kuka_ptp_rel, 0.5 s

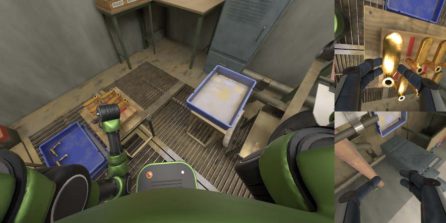R joints 68 85 54 0 -108 -85, 440 -886 1082, 76 -17 -63, 61 53 59, 40, tips 0 -29 146, 12 28 147, -12 28 147. L joints 2 -3 137 -35 -88 -148, 462 319 668, 19 17 -97, 65 72 26, 28, tips 0 23 145, 12 -23 146, -12 -22 146. Torso joints 292. Base. Head -4 58. Camera 101 -7 1283, 53 -4 -85, -7 -100 0

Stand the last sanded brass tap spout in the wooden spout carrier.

L: PTP_REL {A1 1.57, A2 1.24, A3 -1.38, A4 2.47, A5 -1.81, A6 -0.86}
L: GRIP(13.6)
